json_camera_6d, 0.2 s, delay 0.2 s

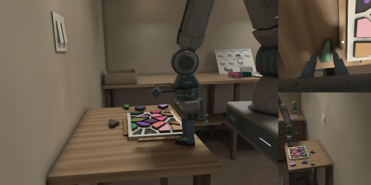R 149 131 630, 10 97 20, -5 -20 98, 38. Base. Camera 288, -3 -98 -20
{"arm": {"position": [0.149, 0.131, 0.630], "rotation": [-0.994, 0.109, -0.031, -0.052, -0.196, 0.979], "gripper": 0.038}, "base": [0.000, 0.000, 0.000]}

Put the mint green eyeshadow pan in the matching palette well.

{"arm": {"position": [0.149, 0.138, 0.632], "rotation": [-0.994, 0.108, -0.031, -0.052, -0.195, 0.979], "gripper": 0.038}, "base": [0.000, 0.000, 0.000]}
